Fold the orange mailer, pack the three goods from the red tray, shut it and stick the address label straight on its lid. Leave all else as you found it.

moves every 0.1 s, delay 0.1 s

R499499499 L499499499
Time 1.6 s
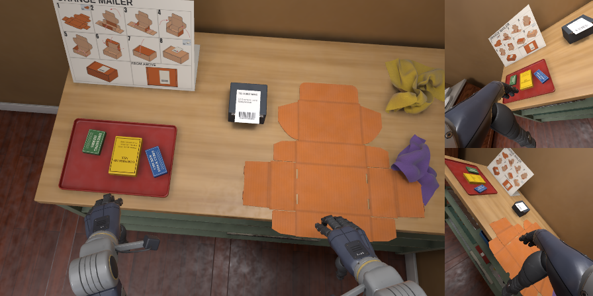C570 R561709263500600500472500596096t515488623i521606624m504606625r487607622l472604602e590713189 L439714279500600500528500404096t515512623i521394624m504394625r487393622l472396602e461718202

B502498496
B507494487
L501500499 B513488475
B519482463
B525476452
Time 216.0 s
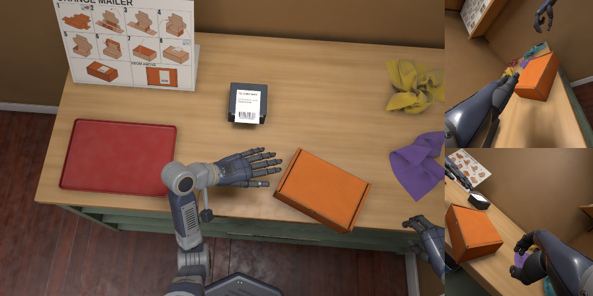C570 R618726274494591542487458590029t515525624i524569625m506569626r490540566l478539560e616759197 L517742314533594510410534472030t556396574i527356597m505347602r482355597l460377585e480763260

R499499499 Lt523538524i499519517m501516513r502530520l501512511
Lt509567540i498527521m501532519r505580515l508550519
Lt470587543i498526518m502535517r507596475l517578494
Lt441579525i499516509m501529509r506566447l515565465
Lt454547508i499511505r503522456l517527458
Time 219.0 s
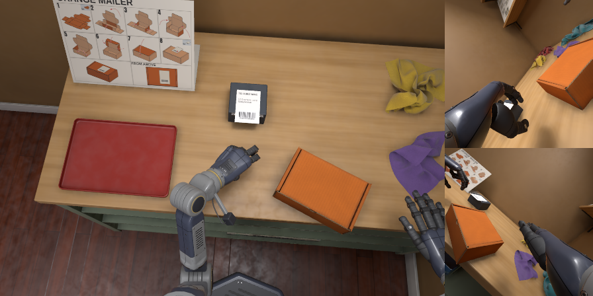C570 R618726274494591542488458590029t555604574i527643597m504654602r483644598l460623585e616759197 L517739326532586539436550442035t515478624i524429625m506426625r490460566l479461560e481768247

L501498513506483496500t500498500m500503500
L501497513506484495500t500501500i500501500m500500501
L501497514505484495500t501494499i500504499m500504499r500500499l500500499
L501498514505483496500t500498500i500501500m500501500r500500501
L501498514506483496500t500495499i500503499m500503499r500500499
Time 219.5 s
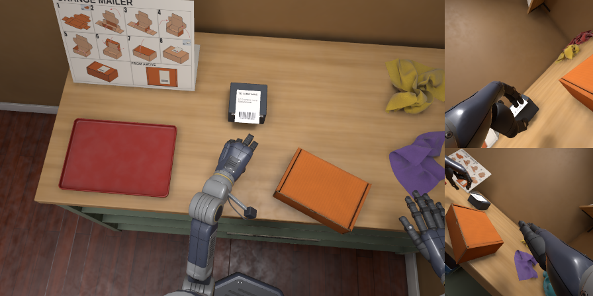C570 R618726274494591542488458590029t556604574i527643597m504654602r483644598l460623585e616759197 L518738335524579556461561431028t515475624i524433625m506432625r490460565l479461559e482770239

L501497514506483496500t500501501i500499501m500500501r500500501
L501498513506483496500
L500497514506483496500l500500501
L500498513505484496500i500499500
L500498508504490497500
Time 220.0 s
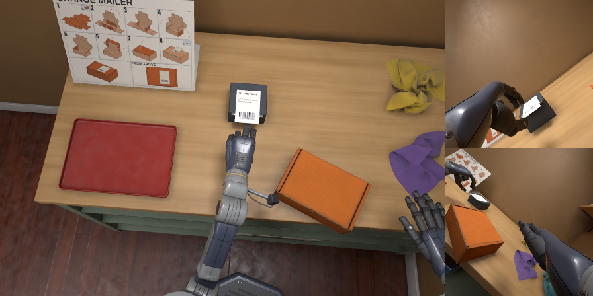C570 R618726274494591542488458590029t556604574i527643597m504654602r483644598l460623585e616759197 L518736344509571570489570430028t515475625i524432626m506432626r490460566l479461560e484770237

hold
hold
hold
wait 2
L498500499
hold
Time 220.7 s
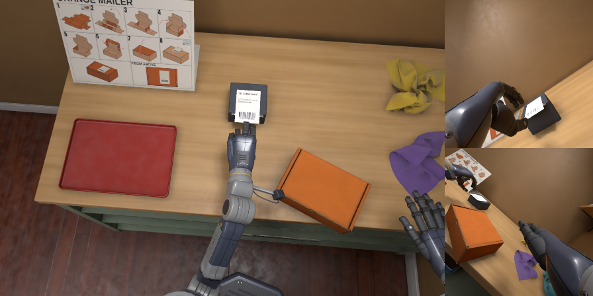C570 R618726274494591542488458590029t556604574i527643597m504654602r483644598l460623585e616759197 L518736345506569572494572431029t515475625i524431626m506432626r490460567l478461560e485770237

hold
hold
L500513510502500500500
L501525520504500500500
L501527523504500500500
L501523521504500499500
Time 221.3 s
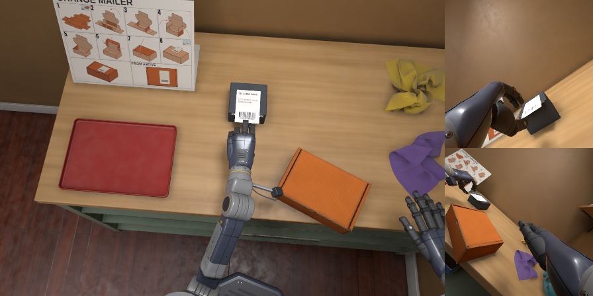C570 R618726274494591542488458590029t555604574i527643597m504654602r483644598l460623585e616759197 L518742350506567574494574433029t515475625i524431626m506432626r490460567l478461560e484770236

L501513517
L501504515501500500500
L500501515
L500501513
L500500508
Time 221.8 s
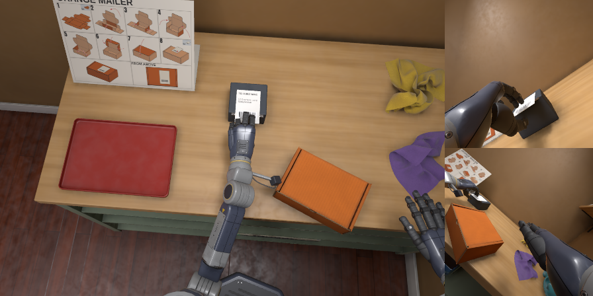C570 R618726274494591542488458590029t555604574i527643597m504654602r483644598l460623585e616759197 L519748360506564576495576436029t515475625i524431626m506432626r490460567l478461560e486770240

hold
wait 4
L500499499
hold
hold
hold
